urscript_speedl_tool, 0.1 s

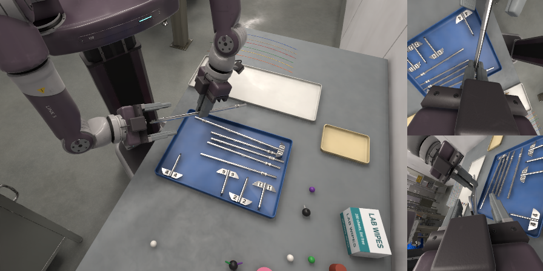R -97 524 406, 82 33 46, 20 59 -78, 64. L -6 554 461, -29 94 -16, -49 0 87, 9. Base. Camera 717, 0 83 56, 100 0 0

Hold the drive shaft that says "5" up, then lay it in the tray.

speedl(in_tool([-0.003, -0.005, 0.001, -0.01, 0.02, 0.00]), a=5) # right
rq_move(153) # right
speedl(in_tool([0.000, 0.000, 0.000, 0.00, 0.00, 0.00]), a=5) # left
rq_move(255) # left
set_base([0.000, 0.000, 0.00])
